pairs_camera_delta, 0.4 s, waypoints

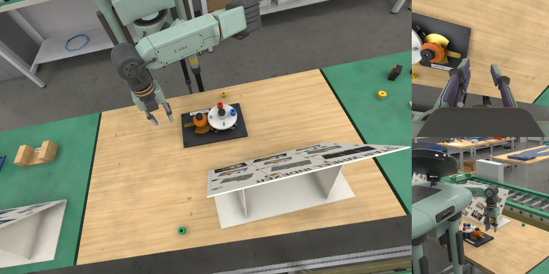R -155 -67 699, 14 48 87, -93 38 -5, 44. Base. Camera 674, -14 -48 -86

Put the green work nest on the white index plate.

position x=+0 y=+0 z=+0 | base forward=+0 left=-37 turn_left=+1.6
